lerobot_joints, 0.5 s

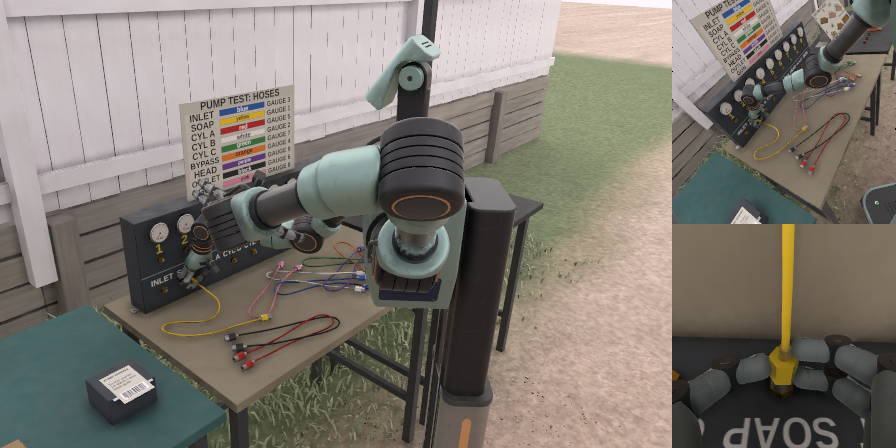R joints 34 21 53 10 -72 -67, 637 -468 52, 27 -18 -95, 56 83 0, 12, tips 0 -16 129, 12 13 130, -12 13 130. L joints 2 136 135 36 49 133, 352 98 553, 4 -94 -34, -91 11 -40, 126, tips 0 102 126, 12 -103 129, -12 -103 129. Torso joints 828. Base. Camera 186 1071 981, 1 -91 -42, -100 -2 3
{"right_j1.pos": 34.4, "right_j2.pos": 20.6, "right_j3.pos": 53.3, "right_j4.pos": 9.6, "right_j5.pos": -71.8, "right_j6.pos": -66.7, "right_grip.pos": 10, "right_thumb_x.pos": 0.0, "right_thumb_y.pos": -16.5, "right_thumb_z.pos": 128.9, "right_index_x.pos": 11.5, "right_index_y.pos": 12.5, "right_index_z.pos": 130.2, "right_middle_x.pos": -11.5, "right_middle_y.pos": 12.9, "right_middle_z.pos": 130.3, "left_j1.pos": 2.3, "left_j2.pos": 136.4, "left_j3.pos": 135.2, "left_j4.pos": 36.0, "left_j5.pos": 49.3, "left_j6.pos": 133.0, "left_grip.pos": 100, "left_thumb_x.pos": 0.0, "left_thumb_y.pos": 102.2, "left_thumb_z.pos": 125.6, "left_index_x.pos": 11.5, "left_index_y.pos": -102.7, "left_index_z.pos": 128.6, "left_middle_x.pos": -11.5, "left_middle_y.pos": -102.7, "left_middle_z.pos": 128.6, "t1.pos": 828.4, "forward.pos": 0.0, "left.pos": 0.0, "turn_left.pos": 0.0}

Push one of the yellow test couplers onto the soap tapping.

{"right_j1.pos": 34.3, "right_j2.pos": 20.6, "right_j3.pos": 53.5, "right_j4.pos": 9.7, "right_j5.pos": -72.1, "right_j6.pos": -66.6, "right_grip.pos": 15, "right_thumb_x.pos": 0.0, "right_thumb_y.pos": -20.5, "right_thumb_z.pos": 129.2, "right_index_x.pos": 11.5, "right_index_y.pos": 16.5, "right_index_z.pos": 130.6, "right_middle_x.pos": -11.5, "right_middle_y.pos": 16.6, "right_middle_z.pos": 130.5, "left_j1.pos": 2.3, "left_j2.pos": 136.5, "left_j3.pos": 135.2, "left_j4.pos": 36.0, "left_j5.pos": 49.3, "left_j6.pos": 132.9, "left_grip.pos": 100, "left_thumb_x.pos": 0.0, "left_thumb_y.pos": 101.9, "left_thumb_z.pos": 125.3, "left_index_x.pos": 11.5, "left_index_y.pos": -102.6, "left_index_z.pos": 128.4, "left_middle_x.pos": -11.5, "left_middle_y.pos": -102.6, "left_middle_z.pos": 128.4, "t1.pos": 828.4, "forward.pos": -0.3, "left.pos": 0.3, "turn_left.pos": 0.0}
